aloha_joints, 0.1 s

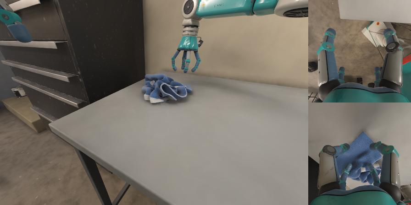R joints 78 47 -62 51 -93 92 44, 610 -340 884, -2 6 -100, -90 43 4, 64, tips 0 -39 123, 39 0 123, 0 39 123, -39 0 123. L joints 100 55 -71 118 -72 91 -6, 369 137 1005, 0 1 -100, -1 -100 -1, 126, tips 0 73 123, 73 0 123, 0 -73 123, -73 0 123. Torso joints 379. Base. Head -20 29. Camera 163 -31 997, 82 -30 -48, -34 -94 0
[1.746, 0.956, -1.240, 2.052, -1.249, 1.588, -0.105, 1.00, 0.000, 0.073, 0.123, 0.073, 0.000, 0.123, 0.000, -0.073, 0.123, -0.073, 0.000, 0.123, 1.358, 0.819, -1.074, 0.889, -1.628, 1.602, 0.776, 0.51, 0.000, -0.039, 0.123, 0.039, 0.000, 0.123, 0.000, 0.039, 0.123, -0.039, 0.000, 0.123, 0.379, 0.000, 0.000, 0.000, -0.350, 0.500]

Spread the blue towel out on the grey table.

[1.746, 0.956, -1.240, 2.052, -1.248, 1.588, -0.105, 1.00, 0.000, 0.073, 0.123, 0.073, 0.000, 0.123, 0.000, -0.073, 0.123, -0.072, 0.000, 0.123, 1.362, 0.808, -1.077, 0.866, -1.632, 1.596, 0.764, 0.51, 0.000, -0.039, 0.123, 0.039, 0.000, 0.123, 0.000, 0.039, 0.123, -0.039, 0.000, 0.123, 0.379, 0.000, 0.000, 0.000, -0.349, 0.500]
